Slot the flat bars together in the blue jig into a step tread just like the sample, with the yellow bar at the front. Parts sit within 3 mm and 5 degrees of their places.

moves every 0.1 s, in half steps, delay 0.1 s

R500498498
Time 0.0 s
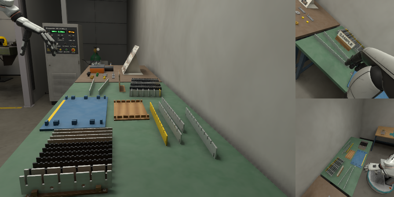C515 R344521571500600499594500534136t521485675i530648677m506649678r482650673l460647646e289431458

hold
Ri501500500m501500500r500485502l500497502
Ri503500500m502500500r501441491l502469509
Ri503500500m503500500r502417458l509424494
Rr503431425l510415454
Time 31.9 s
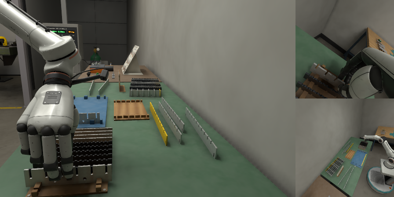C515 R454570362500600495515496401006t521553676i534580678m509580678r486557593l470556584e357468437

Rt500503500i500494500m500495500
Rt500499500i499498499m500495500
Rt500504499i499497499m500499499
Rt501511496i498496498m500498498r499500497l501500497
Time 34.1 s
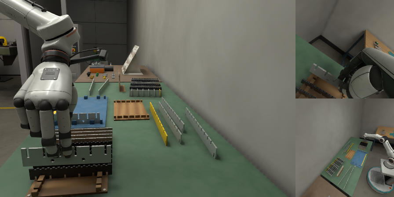C515 R454558362500600495514495401000t521555676i533575678m508576678r486560580l469560572e354463439

B510525500
B515537500
B519547500
B521554500
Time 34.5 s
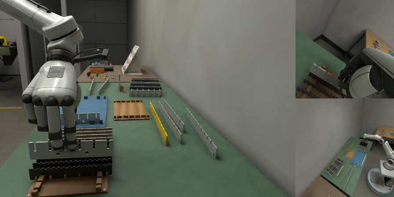C515 R454558372500600496515496401000t521555676i533575678m508576678r486560580l469560572e354463449

B522558500
R498496500498500498500 B522557500
Rt501516495r499501499 B522554499
R498498500 B519546499
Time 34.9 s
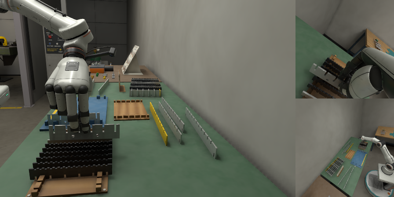C515 R455557398500600495515495401000t521555676i533575678m508576678r486560580l469560572e355463475

B514536500
B509524501
B504512500
hold
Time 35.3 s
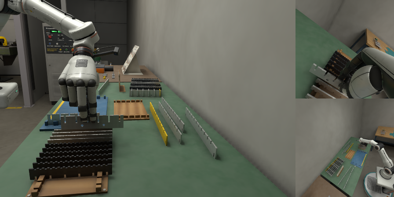C515 R455557416501600494514494401000t521556676i533575678m508576678r485561579l469560572e356463492

hold
hold
hold
hold
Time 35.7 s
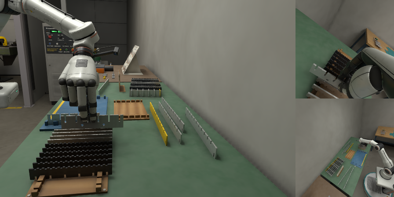C515 R455558416501600495514495401000t521556676i533575678m508576678r485561579l469560572e356463493

hold
R493494516
R488494533
R478490561
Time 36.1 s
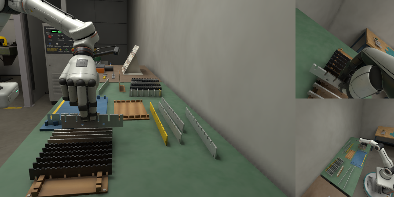C515 R455558418501600495514495401000t521556676i533575678m508576678r485561579l469560572e355462494

R470488583498500502500
R465484600
R464486604
R462488608
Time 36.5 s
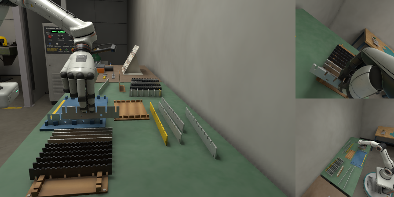C515 R449555436501600493515493401000t521556676i533575678m508576678r485561579l469560572e349454502

R461492613501500504500
R461494613
R463498610
R462500608503500504500
